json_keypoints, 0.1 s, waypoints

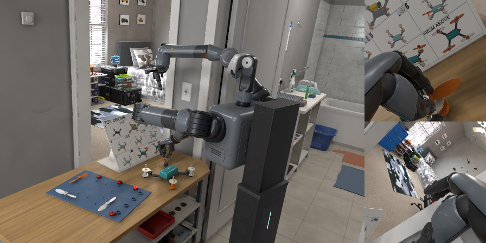R 685 -27 470, 24 -36 -90, 86 -36 37, 96, tips 17 -13 122, 29 106 123, 6 107 125, -18 107 121. L 534 2 74, 7 -2 -100, -94 -34 -5, 9, tips 16 -32 123, 24 -57 125, 6 -56 125, -13 -42 57. Base. Camera -689 1024 828, 70 -64 -32, -65 -75 8
{"right": {"points": [656.7, 16.1, 578.4, 635.6, -6.0, 448.6, 735.3, -47.2, 491.3], "thumb": [16.9, -12.7, 121.9], "index": [29.1, 106.0, 123.5], "middle": [5.6, 107.0, 124.6], "ring": [-18.0, 106.8, 121.1]}, "left": {"points": [526.6, 3.9, 193.5, 521.0, -3.3, 73.0, 547.9, 6.3, 74.5], "thumb": [16.2, -31.8, 123.5], "index": [24.4, -57.3, 124.8], "middle": [5.6, -56.5, 124.6], "ring": [-13.5, -42.2, 56.6]}, "base": [0.0, 0.0, 0.000]}

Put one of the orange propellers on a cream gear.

{"right": {"points": [657.2, 16.9, 577.9, 635.7, -6.4, 448.4, 736.0, -46.3, 490.9], "thumb": [16.8, -12.7, 121.9], "index": [29.1, 105.9, 123.5]}, "left": {"points": [526.6, 4.4, 193.5, 520.5, -2.8, 72.9, 548.4, 6.9, 74.6], "thumb": [16.2, -31.0, 123.4], "index": [24.4, -58.4, 124.8], "middle": [5.6, -57.7, 124.8], "ring": [-13.5, -43.0, 56.7]}, "base": [0.0, 0.0, -0.001]}
